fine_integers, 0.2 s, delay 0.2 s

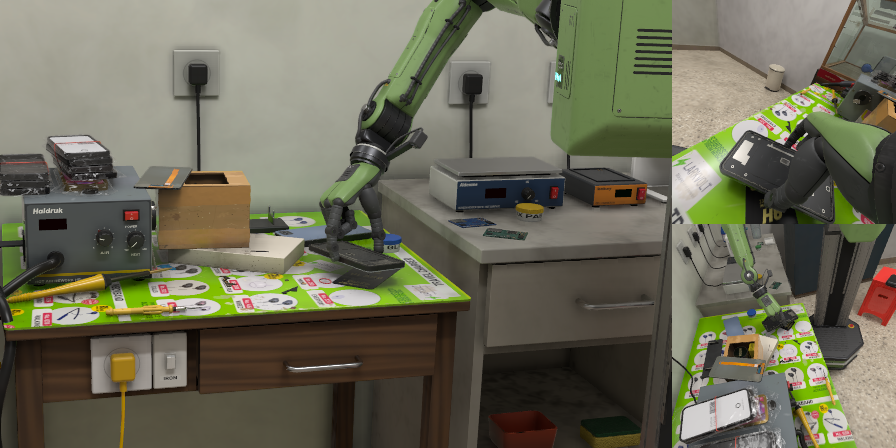R 355 -335 45, -16 23 -96, 83 56 -1, 48, tips 15 4 124, 15 89 125, 6 45 63, -10 43 56. Camera 461 1363 527, -4 -97 -25, -100 3 3
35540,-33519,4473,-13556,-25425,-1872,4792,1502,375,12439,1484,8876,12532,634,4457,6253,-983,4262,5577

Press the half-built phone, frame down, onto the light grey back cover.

35699,-30389,4544,-17079,-23790,-2279,2545,1505,1009,12466,1490,8371,12583,634,4357,7053,-984,4133,6278
